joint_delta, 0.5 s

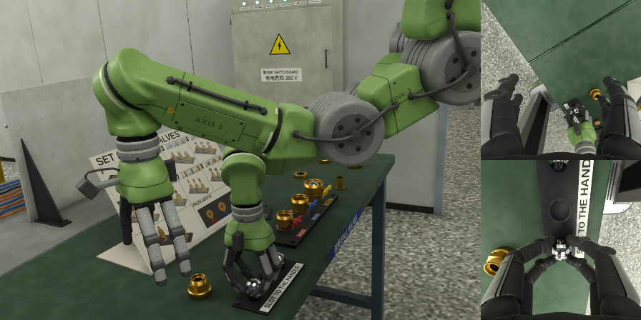R joints -54 23 17 44 149 101 23, 372 211 33, 0 0 -100, -100 0 0, 15, tips 19 -15 146, 18 16 146, -18 15 146, -18 -15 146. L joints 35 -15 67 62 118 151 -128, 414 433 214, 0 0 -100, 86 -51 0, 126, tips 18 74 147, 18 -74 147, -18 -74 147, -18 74 147. Torso joints 847. Base. Camera -11 891 532, 48 -83 -29, -88 -48 -8

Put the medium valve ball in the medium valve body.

R500491512509492517492485t500504499i500495499m500494498r500505498 B500500500
